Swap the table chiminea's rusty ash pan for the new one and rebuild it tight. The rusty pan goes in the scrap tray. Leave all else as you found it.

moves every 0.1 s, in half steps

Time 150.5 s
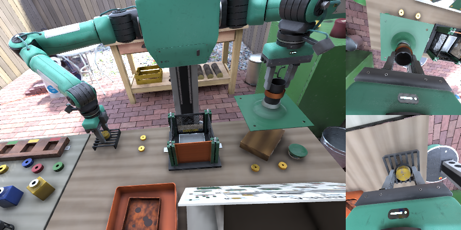C541 R416632371500600500499500600048e348551428 L572584359500600500400500501043e653543405

R586440487
R594438485e537478409 Le498498498
R594440487e547474407
R594440487e551472409
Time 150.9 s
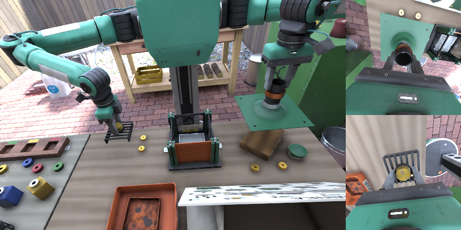C541 R436620368500600500500500600048e355546410 L573584359499600500400499501043e653543405

R594438487e557472412
R592440487e558470418
R594442487e568468418
R596444485
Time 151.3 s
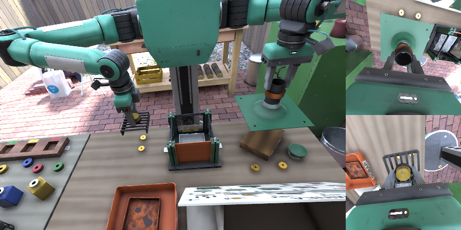C541 R457607365500600500500500600048e369539392 L573584359499600500400499501043e653543405

R598452487
R602466485
R607478483
R607490483e600490435
